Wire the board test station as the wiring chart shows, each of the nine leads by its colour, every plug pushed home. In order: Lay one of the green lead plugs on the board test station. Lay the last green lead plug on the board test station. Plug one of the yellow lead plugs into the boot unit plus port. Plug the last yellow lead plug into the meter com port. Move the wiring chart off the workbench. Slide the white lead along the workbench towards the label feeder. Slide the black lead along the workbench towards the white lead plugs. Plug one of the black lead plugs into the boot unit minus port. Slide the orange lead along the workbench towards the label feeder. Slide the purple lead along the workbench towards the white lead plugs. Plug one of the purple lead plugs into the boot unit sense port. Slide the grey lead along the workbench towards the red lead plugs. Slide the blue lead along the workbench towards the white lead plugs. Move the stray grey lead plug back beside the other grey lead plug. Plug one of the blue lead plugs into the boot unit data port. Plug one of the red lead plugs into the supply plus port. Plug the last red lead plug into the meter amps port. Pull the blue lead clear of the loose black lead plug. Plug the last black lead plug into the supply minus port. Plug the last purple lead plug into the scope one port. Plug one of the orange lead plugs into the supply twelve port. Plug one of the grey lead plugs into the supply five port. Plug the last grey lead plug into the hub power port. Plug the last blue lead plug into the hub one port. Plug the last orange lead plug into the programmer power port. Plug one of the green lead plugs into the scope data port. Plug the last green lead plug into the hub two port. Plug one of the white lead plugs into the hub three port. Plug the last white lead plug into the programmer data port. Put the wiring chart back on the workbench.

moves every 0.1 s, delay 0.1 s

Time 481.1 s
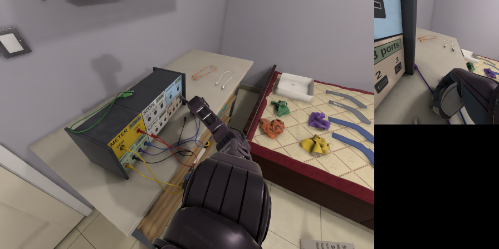C544 R508638416465590528562500578000t514532590i516542591m506537557r492534551l482534546e541600323 E435544

R505500470500498500500
R504500475
R502500486
R500500495
R499500499
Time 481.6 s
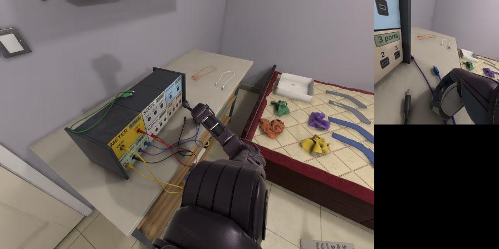C544 R511638405465590527561500580000t514532590i516542591m506537557r492534551l482534546e547604316 E435544

hold
hold
Rt501500500i500501500m499500501r500500501
R499497500t500496501i499508501m499499503r500500502l500500501
R499493500t500492501i498512500m500499503l500500502
R499488499i499511500m500499503r500500502
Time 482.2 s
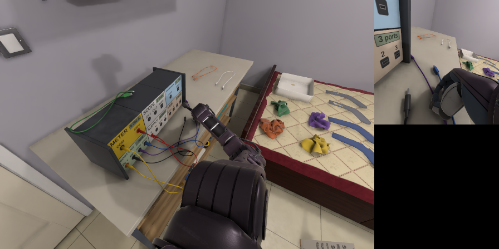C544 R511638405465590527561500580000t515530590i516546591m505536559r492534552l482534547e547603316 E435544

R500480499m500500502r500500502
R500472499l500500501
R499477499m500501502r500500502
R499489499
Rm500501501
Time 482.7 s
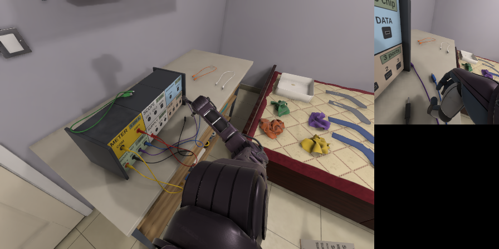C544 R511629405465590527560500580008t514524591i515555591m505536562r492534555l481534549e549601317 E435544

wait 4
R499500500
hold
hold
hold
R498491499494502506500t500499500i499501500e502490508
R497482497488505512500e506478515
R496476496482508517500e509468520
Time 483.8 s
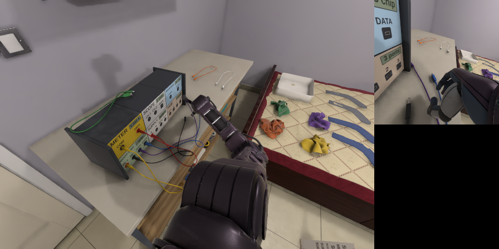C544 R510627405461589523562507578010t514524591i515555591m505537562r492534555l481534549e550597320 E435544

R494476494481510519500e509466519
R489474491483513520500e509469515
R484477487489515517500e511472510
R483495486502514503500e513475505
R486515488513512489500e511473506
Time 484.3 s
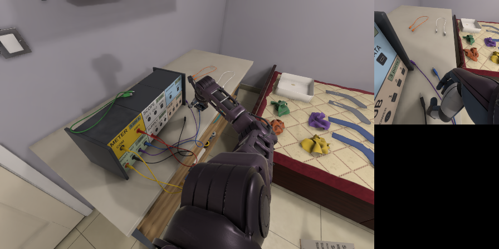C544 R505616401440579512567542561010t514523591i514556591m505537563r492534555l481534549e554585326 E435544

R489526491520509480500e502473511
R492527494520507478500e490478516
R496527496516505482500e484486516
R498526498510503489500
R500518499504502495500
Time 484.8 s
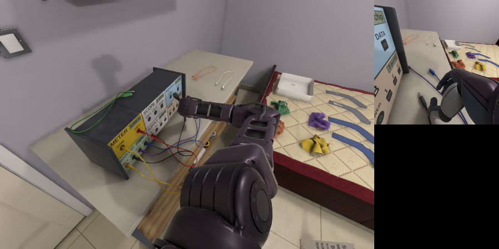C544 R502627399466584542583506556011t514523591i514556591m505537563r492534555l481534549e553574331 E435544

hold
hold
hold
R492506508
R486511516500501500500
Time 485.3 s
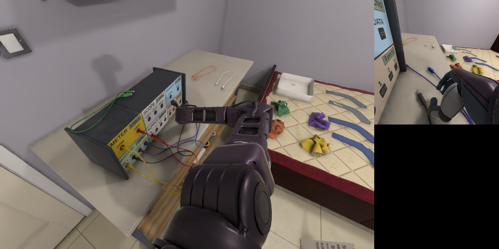C544 R502632399470584545584500555011t514523591i514556591m505537563r492534555l481534549e549574334 E435544

R486514517501502500500
R490515510
R495515503
R498512500500500500500
R499508498
